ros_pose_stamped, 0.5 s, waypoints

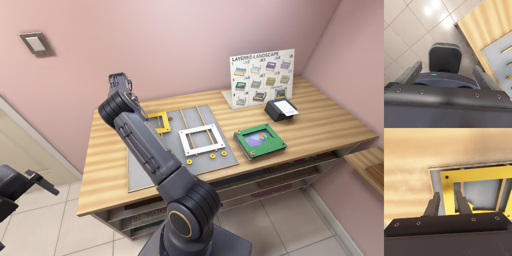R 575 -518 60, 0 0 -100, -75 -66 0, 34. L 377 -12 291, 0 0 -100, 0 -100 0, 110. Base. Head -64 48. Camera 7 -73 692, 29 -61 -74, -90 -43 0
right_pose: {position: {x: 0.5754, y: -0.5179, z: 0.0596}, orientation: {x: -0.910, y: 0.414, z: -0.002, w: 0.002}}
right_gripper: {position: 0.0343}
left_pose: {position: {x: 0.3772, y: -0.0121, z: 0.2914}, orientation: {x: -1.000, y: 0.000, z: 0.001, w: 0.001}}
left_gripper: {position: 0.1100}
base: {forward: 0.0000, left: 0.0000, turn_left: 0.000}
head: {pan: -1.126, tilt: 0.833}

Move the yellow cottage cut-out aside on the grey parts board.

right_pose: {position: {x: 0.5700, y: -0.5120, z: 0.0272}, orientation: {x: -0.910, y: 0.414, z: 0.002, w: -0.002}}
left_pose: {position: {x: 0.3773, y: -0.0123, z: 0.2914}, orientation: {x: -1.000, y: 0.000, z: 0.000, w: 0.001}}
base: {forward: 0.0001, left: 0.0000, turn_left: 0.000}
head: {pan: -1.123, tilt: 0.834}
